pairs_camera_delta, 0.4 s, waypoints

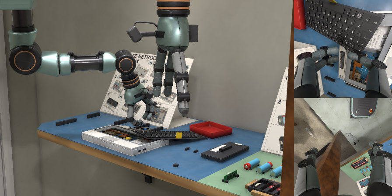R 47 -2 810, 0 98 21, -21 -20 96, 126, tips 0 -75 146, 12 74 147, -12 74 147. L -10 84 1540, 28 87 40, -65 48 -59, 18, tips 0 18 130, 12 -17 131, -12 -17 131. Base. Camera 467, 0 -98 -20

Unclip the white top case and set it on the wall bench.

R: position x=+1 y=+1 z=+0 | L: position x=-30 y=+29 z=+18 rotation rx=+1.3 ry=-0.8 rz=+1.8 grip=-1 thumb thumb_x=+0 thumb_y=+1 thumb_z=+0 index index_x=+0 index_y=-1 index_z=+0 middle middle_x=+0 middle_y=+0 middle_z=+0 | base forward=+0 left=+0 turn_left=+0.0
